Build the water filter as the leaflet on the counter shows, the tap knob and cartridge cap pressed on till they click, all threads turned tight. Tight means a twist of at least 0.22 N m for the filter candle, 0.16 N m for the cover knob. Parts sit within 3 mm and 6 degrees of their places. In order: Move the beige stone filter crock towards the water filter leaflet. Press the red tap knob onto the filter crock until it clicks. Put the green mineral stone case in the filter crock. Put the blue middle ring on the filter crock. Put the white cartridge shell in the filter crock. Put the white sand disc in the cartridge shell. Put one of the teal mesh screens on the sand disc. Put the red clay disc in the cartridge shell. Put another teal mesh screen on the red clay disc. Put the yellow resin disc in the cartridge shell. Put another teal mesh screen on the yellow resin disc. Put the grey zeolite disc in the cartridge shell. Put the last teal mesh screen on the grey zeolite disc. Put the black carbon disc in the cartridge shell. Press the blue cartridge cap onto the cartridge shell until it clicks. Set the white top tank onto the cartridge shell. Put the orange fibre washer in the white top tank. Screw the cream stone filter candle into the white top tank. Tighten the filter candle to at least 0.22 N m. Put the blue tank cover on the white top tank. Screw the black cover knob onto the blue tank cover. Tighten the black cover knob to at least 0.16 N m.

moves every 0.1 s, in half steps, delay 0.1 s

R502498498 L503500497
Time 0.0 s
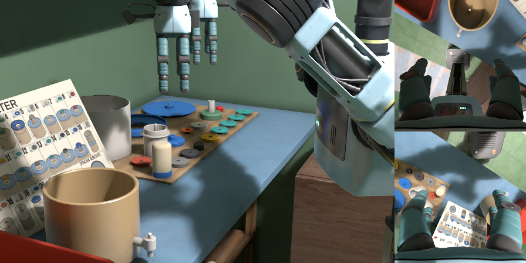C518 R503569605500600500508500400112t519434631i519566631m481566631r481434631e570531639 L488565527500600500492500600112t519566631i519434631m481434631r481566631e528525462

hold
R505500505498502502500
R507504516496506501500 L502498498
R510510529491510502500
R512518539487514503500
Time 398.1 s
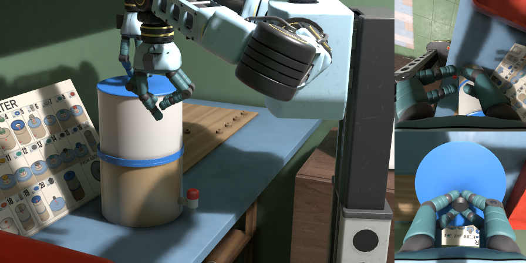C518 R468576585500600500461500408002t519492630i519509630m481509630r481492630e492537655 L482581523500600500401500514000t501500632i519487605m481487606r481513606e528545465

Ri502484492m502487494r502517491
Ri502484492m502487494r502517492
Ri502484492m502486494r502517492
Ri502484492m502487494r502517492
R502506502500508500500i502484492m502487494r502517491 L501498504502500500500
R502506502500544500500i502484492m502487494r502517491 L495496513508502500500
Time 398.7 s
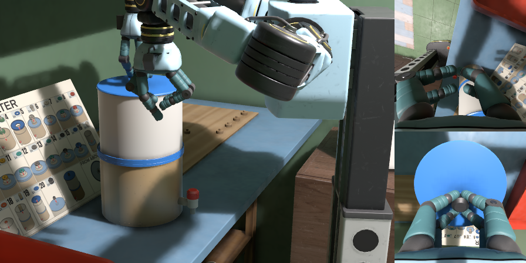C518 R468576585500600500461500408001t519492630i519509630m481509630r481492630e492537656 L482581523500600500401500514000t501500632i519487605m481487606r481513606e528545465

R502506502500586500500i502484492m502486494r502517491 L488492526517502498500
R502506502500618500500i502484493m502486494r502517492 L480488543530504494500
R502506502500634500500i502484493m502486494r502517492 L473486556538504494500
R502506502500640500500i502484493m502486494r502517492 L468486562544506493500
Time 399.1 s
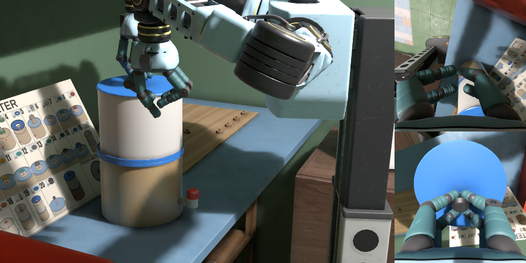C518 R468576585500600500431500428002t519491630i519509630m481509630r481492630e492536656 L480580526501600508401500515000t501500632i519487605m481487606r481513606e527544465

R502506502500642500500i502484492m502486494r502517491 L467484566547506492500
R502506502498642500500i502484492m502486494r502517491e507480504 L465484566549506492500
R502506502498642500500i502484492m502486494r502517491 L465484566549506492500
R502506502500644500500i502484493m502486494r502517492 L465484566549506490500
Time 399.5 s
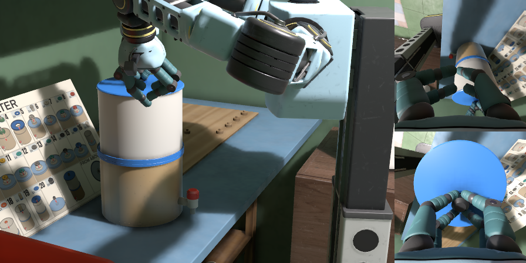C518 R468576585500600500400500496002t519491630i519509630m481509630r481492630e493534656 L475578537507595532402501519000t501500632i519487605m481487606r481513606e523543466

R502506502500644500500i502484493m502486494r502517492 L465484566549506490500
R502506502500644500500i502484493m502486494r502517492 L464484568549506490500
R502506502500642502500t499508497i502484492m502486494r502517491 L464486568549504490500
R502506502500642502500i502484492m502486494r502517491 L464486568549504490500e465498519
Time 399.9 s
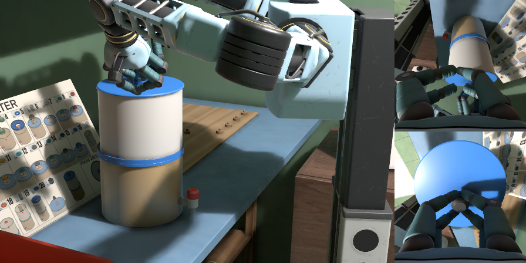C518 R468576585500600500427500568002t519491630i519509630m481509630r481492630e495530656 L469576547513583555403501523000t501500632i519487605m481487606r481513606e519543468

R502506502500642500500i502484492m502487494r502517491 L465488566547504490500
R500506502500642500500i502484492m502486494r502517492e511474494 L471502559541504491500
R500506502500644500500i502485492m502487494r502517492 L477518550534502493500
R500506502500644500500i502485492m502486493r502517491 L487530538522502495500
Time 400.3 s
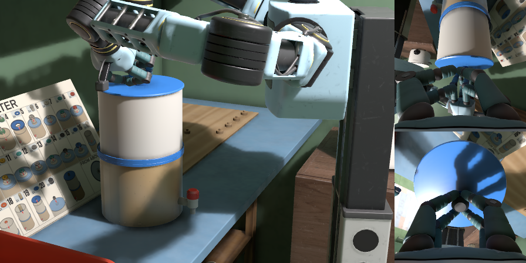C518 R468576585500600500495500600002t519491630i519509630m481509630r481492630e496527656 L463574558520565573403500526000t501500632i519487605m481487606r481513606e513542471

R500506502500644500500i502485492m502486493r502517491 L496534526
R500506502500642500500i502484493m502486494r502517492 L502534519
R500506502502642500500i502484493m502487494r502517492 L505530515502498500500
R500506502502642500500i502484493m502486494r502517492e515470489 L506522511
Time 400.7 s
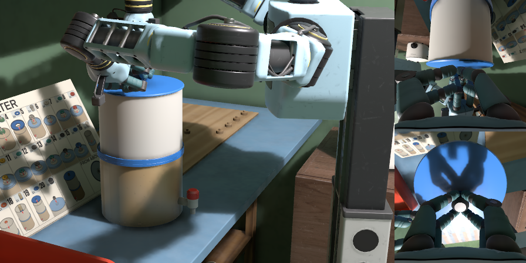C518 R468576585500600500567500574002t519491630i519509630m481509630r481492630e498523655 L462578563522558579404500527000t501500632i519487605m481487606r481513606e510545473

R500506502502644500500i502484492m502486494r502517492
R500506502500644500500i502484492m502486494r502517492
R500506502500644500500i502484492m502486494r502516492
R500506502500642500500i502484492m502486494r502516492
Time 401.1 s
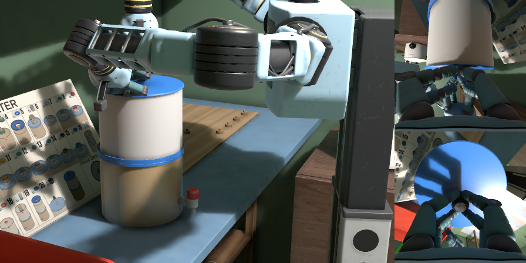C518 R468576584500600500600500505002t519491630i519509630m481509630r481492630e501518654 L462580564521557579403500526000t501499632i519487605m481487606r481513606e510545473

R500506502502642500500i502484492m502486494r502516492
R500506502502642500500i502484492m502486494r502516492e525468481 Lt500500501
R500506502500642500500i502484492m502486494r502516492
R500506502500642500500i502484492m502486494r502516492
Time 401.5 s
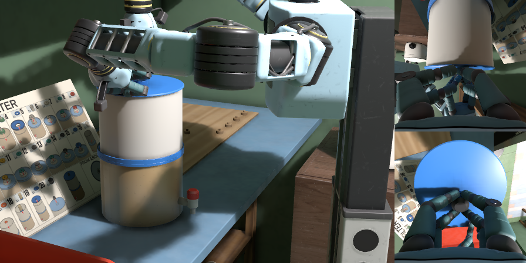C518 R468576585501600500574500433002t519491630i519509630m481509630r481492630e504513652 L462580564521557579403500526000t501499632i519487605m481487606r481513606e510545473

R500506502500636500500i502484492m502486494r502516492 Lt500501501
R500506502500600500500i502484492m502486494r502516492 Lt500502501
R500506502500558500500i502484492m502486494r502516492
Ri502484492m502486494r502516492
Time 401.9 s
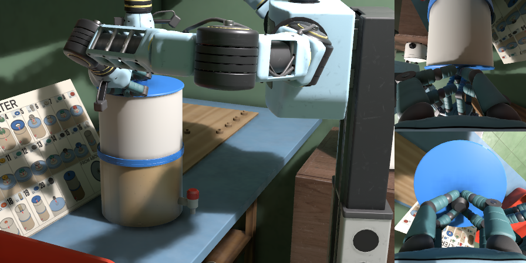C518 R468576585500600500511500401002t519491630i519509630m481509630r481492630e508508649 L462580564521557579403500526000t501499632i519487605m481487606r481513606e510545473

Ri502484492m502487494r502517491 L501506504
Ri502484492m502487494r502517491 Lt501502501
Ri502484492m502487494r502517491
R500504502i502484492m502487494r502516492
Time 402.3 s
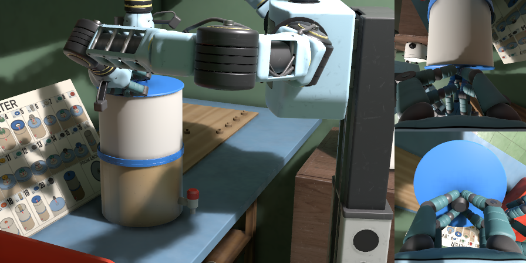C518 R468576585500600500501500400002t519491630i519509630m481509630r481492630e508508648 L462580564521557579403500526000t501499632i519487605m481487606r481513606e510545473

R500502502i502484492m502487494r502516492
R500500502t499504498i501492496m501493497r501509496
Rt500500499i500499500m500499500r500501500 Lt501503501
Rt500498500i500502500m500502500r500498500
Rt500496500i500504500m500504500r500496500
Rt499491501i500509500m500509500r500490500 Lt502503500
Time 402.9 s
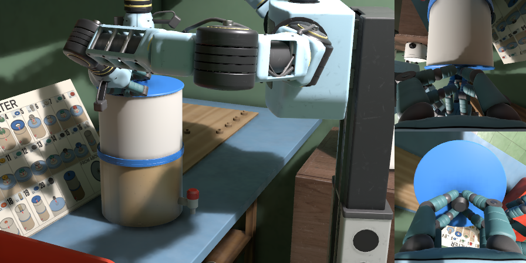C518 R468576584501600500501500400005t520490630i519511630m481510630r481490631e509508648 L462580564521557579403500526000t501499632i519487605m481487606r481513606e510545473

Rt499489501i500510500m500511500r500489500
Rt499490501i500510500r500490500
Rt500497500i500505500m500504500r500496500 Lt501502501
R502498500500476500500i500501500 Lt501503502
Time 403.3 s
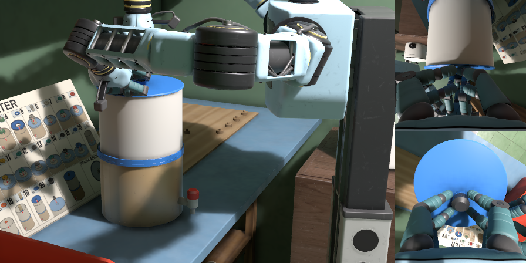C518 R468576585501600500500500400027t518478631i519521631m481520630r481480631e508508648 L462580565521557579403500526000t502499631i519487605m481487606r481513606e510545473

R502498500500434500500t500502500
R502500502500394500500m500500501
R502500502500370500500i500499501
R502500502500360500500 Lt501502501
